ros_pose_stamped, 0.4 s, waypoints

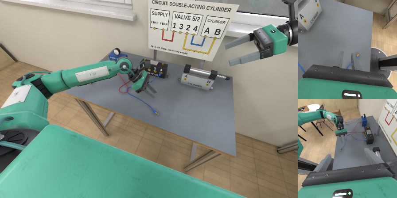R 590 -126 343, -5 82 -57, 100 4 -4, 110. L 523 134 99, 3 -70 -72, -100 -4 0, 26. Base. Camera 127 25 570, 58 20 -79, 33 -95 0
right_pose: {position: {x: 0.5899, y: -0.1260, z: 0.3430}, orientation: {x: -0.619, y: -0.632, z: -0.311, w: 0.347}}
right_gripper: {position: 0.1100}
left_pose: {position: {x: 0.5225, y: 0.1336, z: 0.0990}, orientation: {x: 0.668, y: -0.641, z: 0.274, w: 0.259}}
left_gripper: {position: 0.0255}
base: {forward: 0.0000, left: 0.0000, turn_left: 0.000}

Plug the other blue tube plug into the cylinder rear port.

right_pose: {position: {x: 0.5899, y: -0.1259, z: 0.3430}, orientation: {x: -0.620, y: -0.632, z: -0.310, w: 0.347}}
left_pose: {position: {x: 0.4746, y: 0.1218, z: 0.0549}, orientation: {x: 0.525, y: -0.761, z: 0.217, w: 0.313}}
